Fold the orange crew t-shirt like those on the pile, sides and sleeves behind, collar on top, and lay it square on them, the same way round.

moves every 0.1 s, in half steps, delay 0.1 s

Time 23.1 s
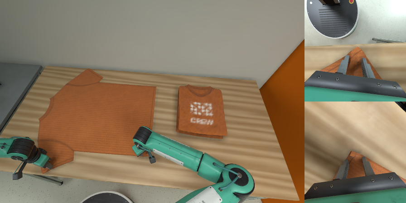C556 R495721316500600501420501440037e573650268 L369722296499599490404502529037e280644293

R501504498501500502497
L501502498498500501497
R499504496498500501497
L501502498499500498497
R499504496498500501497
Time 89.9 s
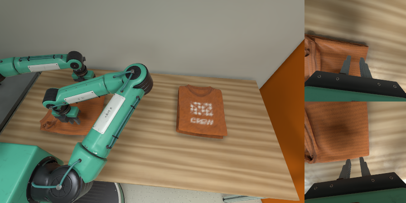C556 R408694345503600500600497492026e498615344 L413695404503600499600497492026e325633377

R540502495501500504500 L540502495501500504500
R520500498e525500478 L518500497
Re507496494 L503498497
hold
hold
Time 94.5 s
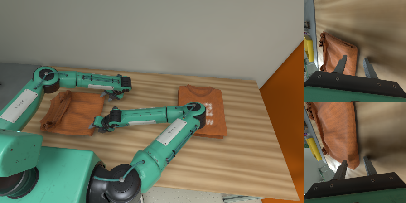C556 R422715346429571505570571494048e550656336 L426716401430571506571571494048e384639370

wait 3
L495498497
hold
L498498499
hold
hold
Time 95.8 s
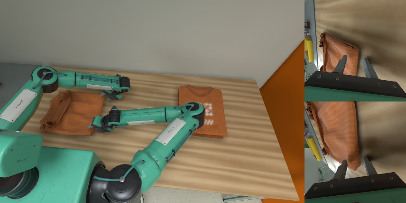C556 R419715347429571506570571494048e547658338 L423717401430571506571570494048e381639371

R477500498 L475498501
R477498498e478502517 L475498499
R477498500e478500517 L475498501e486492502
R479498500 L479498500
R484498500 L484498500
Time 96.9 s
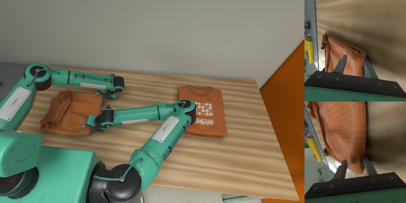C556 R412715347430571506571571495047e541660342 L416717402430571506571570494048e375637372

R499500498500500500497 L499500498
hold
R499500498500500500497
hold
R498498499500500500497 L498498499500500500497
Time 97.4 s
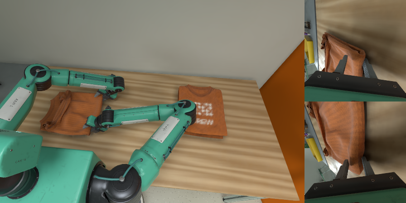C556 R412716347429571506570571495039e541660342 L416717402430571506571571494045e375637372

hold
R498498499500500500497 L498498499500500500497
hold
R497500497499500498497 L498498499500500500497
hold
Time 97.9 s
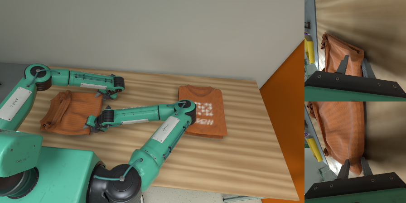C556 R412716347429571506570571494030e541660342 L416717402430571506571571494036e375637372

R498498499502500499497 L498498499500500500497
R499498498
R499498498500500500497 L499498498502500499497
hold
R498500499500500500497 L498498499500500500497
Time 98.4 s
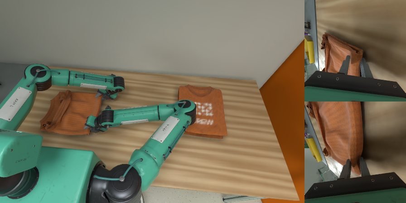C556 R412715347430571506571570495024e541660342 L416717402430571506571571495030e375637372

hold
R497500497500500500497 L499498496500500500497
hold
R499498498500500500497 L498498499500500500497
R499498498
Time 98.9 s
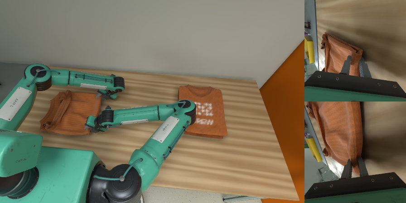C556 R412716347430571506571570495016e541660342 L416717402429571506570571494021e375637372

R498498499500500500497 L498498499500500500497
hold
R498500499500500500497 L499498498500500500497
hold
R499498496 L498498499500500500497
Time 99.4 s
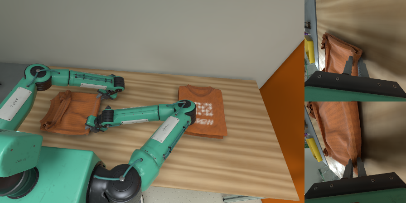C556 R412716347430571506571571494012e541660342 L416717402429571506570571494016e375637372

R499498496 L498498499
L498498499502500499497
hold
L498498499500500500497
hold
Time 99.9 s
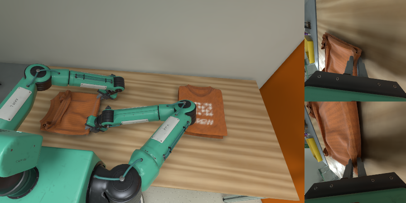C556 R412716347430571506571571494012e541660342 L416717402429571506570571495009e375637372

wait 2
L499500498
R499500498
L499500498
R499500498
R499500498 L499500498
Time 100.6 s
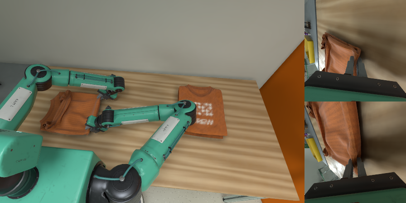C556 R412716347430571506571571494012e541660342 L416717402429570506570571494009e375637372

R499502498 L499500498
L499500498
L499500498
R499500498502500499497 L499500498
L499500498
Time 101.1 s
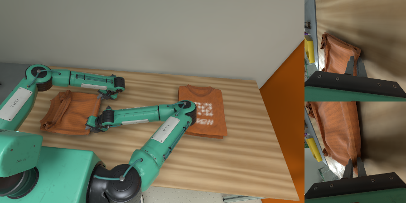C556 R412716347430571506571571495011e542661341 L416718402429570506570571494009e376638372

R499500498
R499500498 L499500498
R499502498
L499500498
R499500498 L499500498
R499500498 L499500498
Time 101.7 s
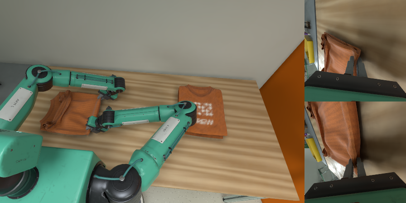C556 R413717347430571506571571495011e542661341 L417718402429570506570571494009e376638372

R499502498 L499500498
L499500498
R499500498 L499500498
R499500498 L499500498
L499500498
R499502498 L500500500
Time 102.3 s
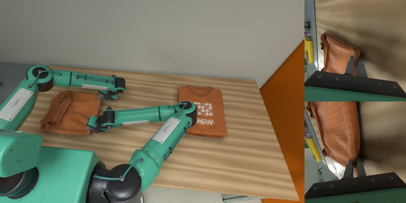C556 R413717347430571506571571495011e542661341 L417718402429570506570571494009e376639372

L499500498
L499500498
R499500496
hold
hold
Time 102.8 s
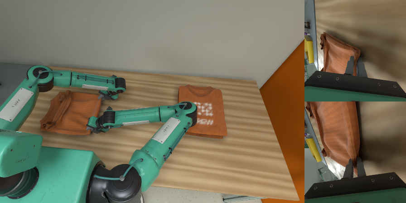C556 R413717347430571506571571495011e543662341 L417719402429570506570571494009e377639372

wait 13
R498494499499500498497 L498494499499500498497
R496488499499500496500e493482510 L496488499
R491484498499500496500e489478513 L495482497501500496500
R491480498499500496500 L493478498500500494500
R489474499500500494497 L491474498500500494500
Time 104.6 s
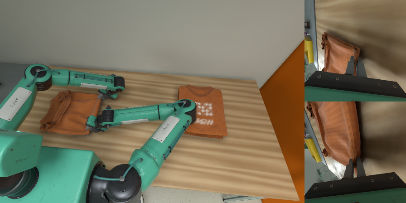C556 R412714347431572506572569494009e541658343 L417715402431572506572569494007e374636372

R489470499500500494500 L491470498500500494500e485470500
R485464500500500492500 L489464499500500492500e489450497
R485460498500500492500 L487458499497500490500e479456498
R482458497499500488500 L485456500499500488500e465468499
R481456499498500484500 L483456499498500484500e456470500
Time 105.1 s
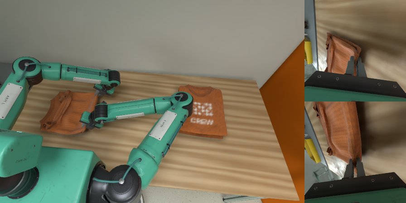C556 R409705347437578506578563494009e535649348 L414706402437578505577563494007e367626372

R480454502499500482500 L481454499499500482500
R479454500499500482500 L481454499499500482500
R479456500499500482500e455440523 L481452499499500482500
R481454499499500482500 L479454500497500482500
R479454500499500482500 L479452500497500482500
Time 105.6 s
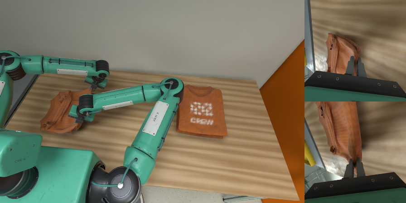C556 R404693348451587505587549493009e522633355 L409694403451587504587549493007e352617371

R479454500499500482500 L479454500499500482500
R479452500499500482500 L479452500500500484500
R479452498500500484500 L477450500500500484500e453480486
R477450498498500484500 L477450500498500484500e452480484
R475448501498500484500 L475448501498500484500e452484484
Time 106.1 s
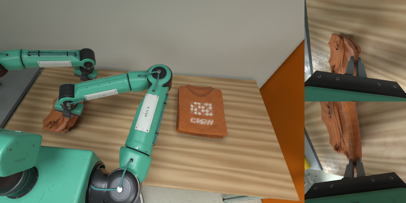C556 R398680348466594503594534492008e508620358 L403681403466594503594534492007e337612367

R471446502500500485500 L473448499498500486500e451486482
R471448502500500485500 L473446499500500485500
R473448499498500486500 L473446499498500486500
R473446499498500486500 L473444501498500486500
R475446499500500485500 L475444501498500486500
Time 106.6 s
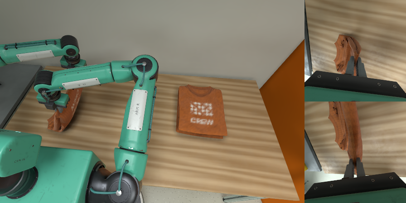C556 R391666349479598502598521492008e494609357 L396667404479598502597521492007e324608362

R477446500500500485500 L477444500500500485500e464488481
R479446500500500485500 L481444499498500486500e467486480
R483444499499502488500 L483444499499500488500
R485444500499502490500 L485444498499500490500
R485442500500500494500 L485442500500500492500
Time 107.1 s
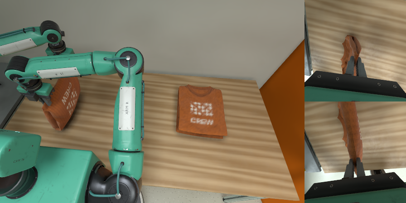C556 R385652349491600501599509491008e482599354 L390653404491600501599509492007e315605357

R487442499500500494500 L487440497498500494500
R489444499500500494500 L489442499500500494500e495482489
R489446497500500494500 L489444499501500496500
R491448496500500494500 L489448499501500496500
R493454498 L493454498499500496500
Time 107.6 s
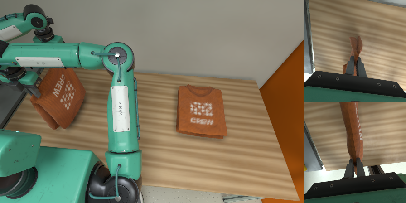C556 R381637349497600501600503492008e475591350 L386638405496600501600504492007e313601353

R496460499499500496500 L495458497499500496500
R498466499 L499466498499500496500
R498470499499500498500 L499470496
R499476496501500498500 L499476496501500498500e503490497
R499482496501500498500 L499482498e501490496
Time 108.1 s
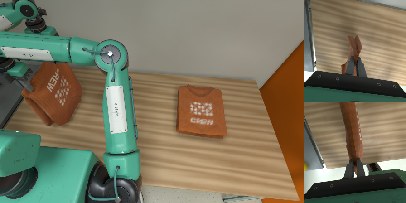C556 R380628350500600500600500492008e471588347 L385630405499600500600501492007e313598352

R501490498 L501488498
hold
hold
hold
hold
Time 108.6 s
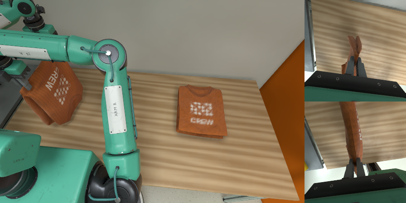C556 R380628350500600501600500492008e471587347 L385628405500600500600500492007e313597352

hold
R503498495
R505496495 L505496496
R505496496
hold
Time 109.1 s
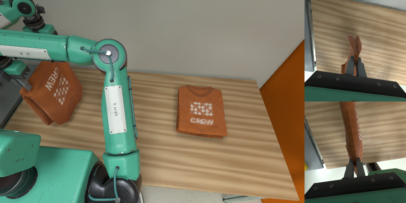C556 R380627349500600501600500492008e471587347 L385628405500600500600500492007e313597352

hold
hold
hold
hold
hold
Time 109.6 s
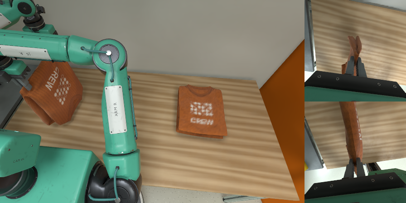C556 R380627349501600501600500492008e471587347 L385628405500600500600500492007e313597352

hold
hold
hold
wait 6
R505498496500498500500 L501496496499496498500
R510496497499496498500 L501496496499494498500
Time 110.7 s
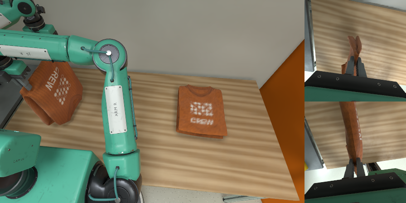C556 R380627349501600501600500492008e471587347 L385628405500600500600500492007e313597352

R516494500499492498500 L499494496499492498500
R518492499501490498500 L499492496501490496500
R523492500501488496500 L497492497501488496500
R525492499500486494500 L496490495501486496500
R529490500500484494500 L495490495500482494500
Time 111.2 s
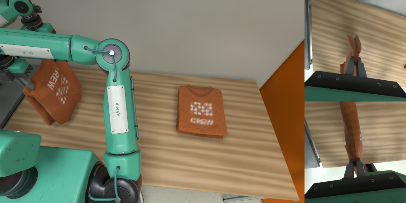C556 R384626350503600501600497501008e474587347 L384627404503600500600497501007e311597350

R534490501500482494500e521488492 L495490497500480494500
R538488502500480494500e525476485 L497488497500478494500
R540488503502478493500e528480488 L498486494502476491500
R542488503502476493500e526482489 L498488494502476491500
R540490503500476492500e527480484 L497490497502476491500
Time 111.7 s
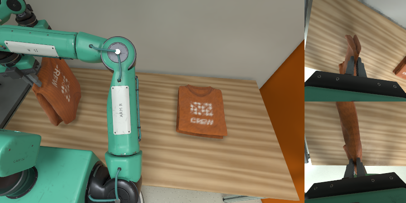C556 R394624351509600503598491519008e481582344 L382625404510600502597490521007e307597348

R541490505500476492500e526484489 L499490496502474491500
R543490505502476493500e530484488 L503490495502474493500
R543490507505476495500e533480483 L504492493503474495500
R543492507505476495500e532488487 L506492492503474495500
R542492509503478495500e530498496 L506490490505474495500
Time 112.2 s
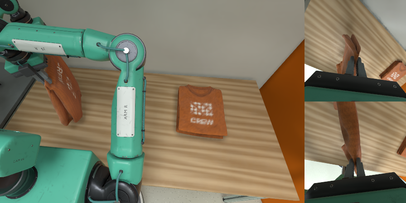C556 R404622353514599507590485540008e489577340 L382623403515599507589484543007e304597345

R541494512503478495500e531494491 L506492490505476495500
R541494513505476495500e533486483 L507494488503476495500
R542492515505476495500e534492486 L508494485503474495500
R542492515505478495500 L508492483505474495500
R542494517505478495500 L508492485505474495500
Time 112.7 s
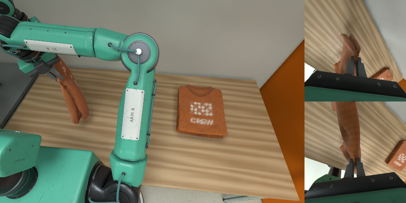C556 R415620357516598513579479558008e498575336 L384621401517598514575478562007e301595342

R540496518503476495500e535500492 L509494487505474495500e494488487
R541494520503476495500e533488483 L508496485505474495500
R540494518505478495500e533494485 L508494483505476495500
R540494518505478495500 L508494485503476495500
R541496520505476495500 L509494487503478497500
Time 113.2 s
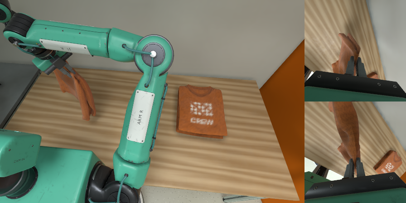C556 R425620362517596520563474573008e507575334 L385621397517596523557471577007e299592339

R541496520505476496500 L511496489505480496500
R541496520505478496500 L515496486506480498500
R539494520505480496500 L515494486506480498500
R539494520506480498500 L517494487506482498500
R537496521506478498500 L517496487504482499500
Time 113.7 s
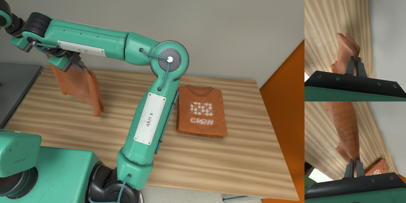C556 R436619369515595528546469583008e518579333 L388620394514594530541467585007e300590337

R537496523508478498500 L520496488504482499500
R537496523508478498500 L522496488506482498500
R537496523505480496500 L523496485506482498500e518478497
R535496521505480496500 L523496485503482497500
R531496521506480498500 L522496488503482497500
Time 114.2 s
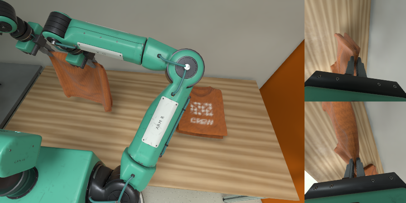C556 R446618376511593535528463589008e528584331 L394619392510593536526462589007e304584337

R528496519506482498500 L520498490504484499500
R526498520504486499500 L518498491504486499500
R523498516504488499500 L516498489504488499500
R518496514504488499500 L512496490504490499500
R515496508504490499500 L510496493502492499500
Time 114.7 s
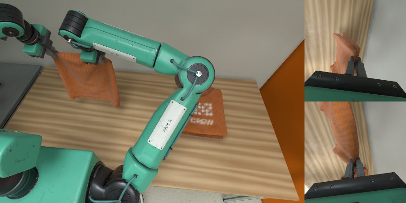C556 R453618381506591540515459590008e535588330 L398619390506591540513459590007e309581337

R512498507504492499500 L509498493502494499500
R508498506502494499500 L507498494502496499500
hold
R501498498 L501498498
hold
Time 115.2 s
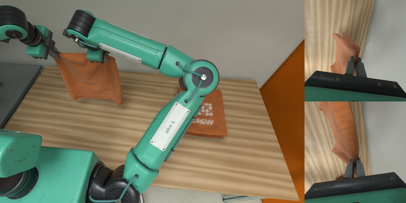C556 R455618383504591542509458590008e537590329 L400619389505591542509458590007e310580337

hold
L499498498500498500500
hold
R498498499
L501498496
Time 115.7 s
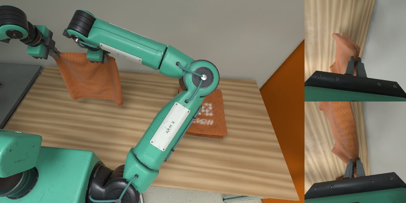C556 R455618383504591542510458590008e537590329 L400619389504591541509458591007e310580337

hold
hold
hold
hold
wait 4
B500496500
